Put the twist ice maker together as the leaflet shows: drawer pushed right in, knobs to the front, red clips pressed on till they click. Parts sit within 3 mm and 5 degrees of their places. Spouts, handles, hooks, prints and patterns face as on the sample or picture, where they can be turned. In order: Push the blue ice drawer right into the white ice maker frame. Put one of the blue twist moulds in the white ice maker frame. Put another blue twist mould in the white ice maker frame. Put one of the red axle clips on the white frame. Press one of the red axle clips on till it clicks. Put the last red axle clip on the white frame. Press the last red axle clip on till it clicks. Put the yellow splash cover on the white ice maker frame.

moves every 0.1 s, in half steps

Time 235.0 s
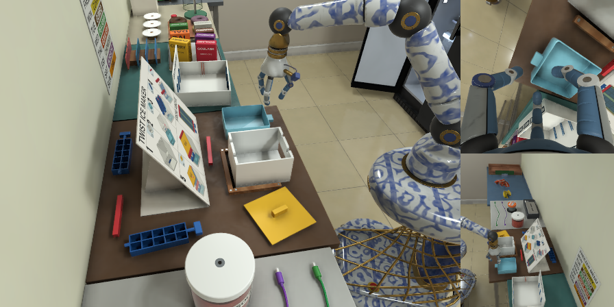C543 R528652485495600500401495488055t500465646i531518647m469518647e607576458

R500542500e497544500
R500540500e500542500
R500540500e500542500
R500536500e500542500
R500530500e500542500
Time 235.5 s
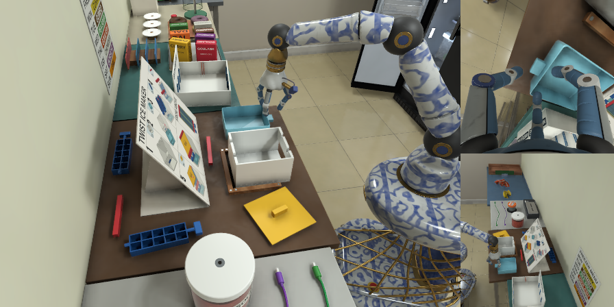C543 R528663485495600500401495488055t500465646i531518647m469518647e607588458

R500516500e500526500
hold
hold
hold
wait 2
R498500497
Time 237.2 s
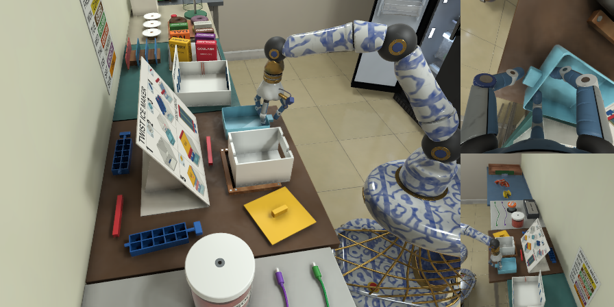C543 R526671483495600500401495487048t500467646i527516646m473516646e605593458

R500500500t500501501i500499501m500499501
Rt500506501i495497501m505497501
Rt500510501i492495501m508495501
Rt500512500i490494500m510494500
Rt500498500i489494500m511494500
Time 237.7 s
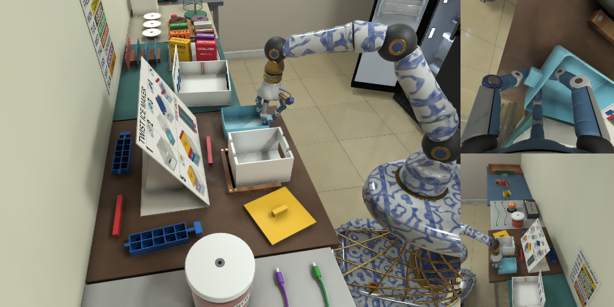C543 R526671483495600500401495487033t500475648i520513648m480513648e605592458

Rt500506497i495496497m505496497
Rt500514494i490491493m510491493
Rt500523490i485488489m515488489
Rt500523489i485486489m515486489
Ri489486491m511485491
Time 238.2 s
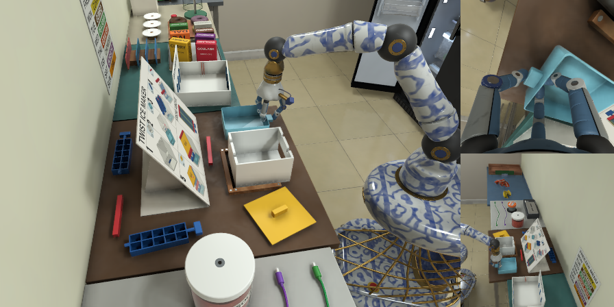C543 R526671483495600500401495487020t500475647i510511643m490511643e605593458

Rt500521491i488488491m512487491
Ri489488492
hold
R500496500i493487493m508487492
R502484499
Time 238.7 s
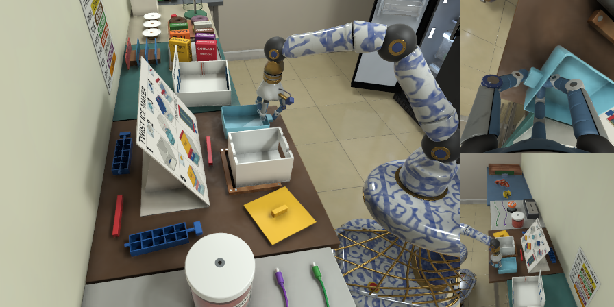C543 R526671483495600500401495487018t500475647i507511642m493511642e605593458

R507472499
R528468496503500500500i491488492m509488492
R552470492
R575470489504502499500
R589474487505504496500
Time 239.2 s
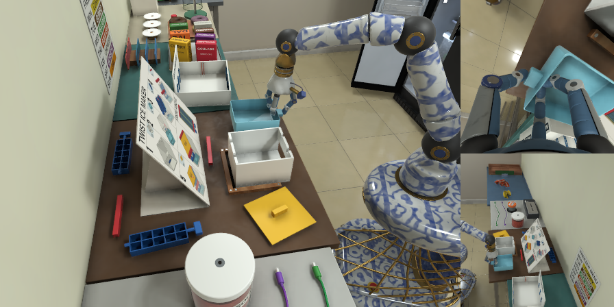C543 R536663481495600502401495487018t500475647i507511642m493511642e615585453

R596476486505504496500
R597478485504506495500
R599484484502508493500
R598488482501508492500
R593490470498506491500
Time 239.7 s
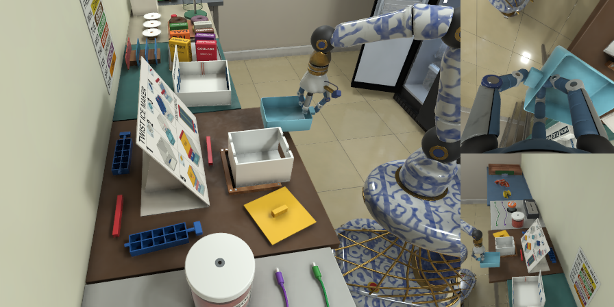C543 R563658476500600506400500493018t500475647i507511642m493511642e635575441

R585492456497504492500
R570496438497500492500
R554500420495496491500
R532508411495492491500
R516514406497490492500
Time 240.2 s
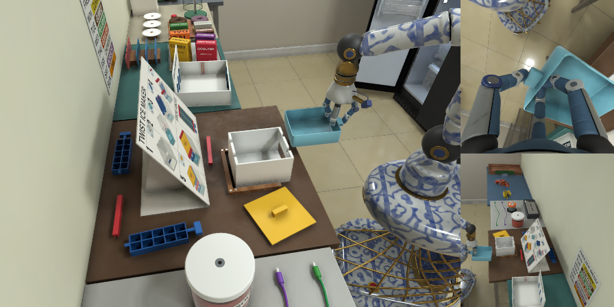C543 R580659458506600503401506491018t500475647i507511642m493511642e649573429

R504518411495490494500
R495518422496492495500
R490516445498494497500
R489514466496496498500
R492508483
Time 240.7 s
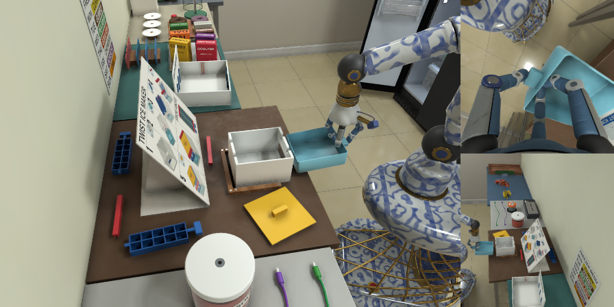C543 R579663440510599502402510484018t500475647i507511642m493511642e648573428

Ri492488493m508487493
hold
hold
R496500501500500500500
R492502499502500499500
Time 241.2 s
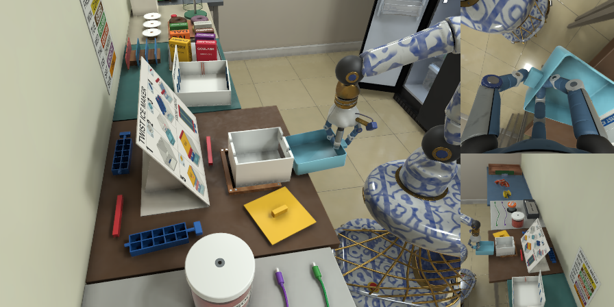C543 R578664439511599501402511484018t500475647i507511642m493511642e647573429

R486504498500500497500
R483504498500498497500
R483502498
R485500497
R488496497
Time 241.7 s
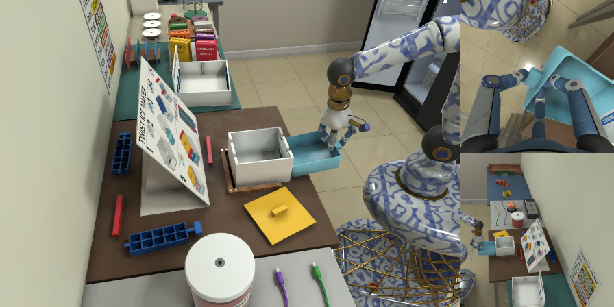C543 R573665439513599502402513483018t500475647i507511642m493511642e641573431

R492494499
R493500501499500506500
R492508499499500508500
R492514499499502511500
R493516498497502512500
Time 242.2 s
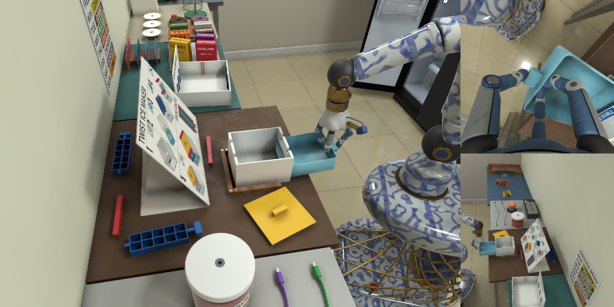C543 R571667438506600501401507484018t500475647i507511642m493511642e641573431

R497510500499500508500
hold
hold
hold
R490504497496500505500
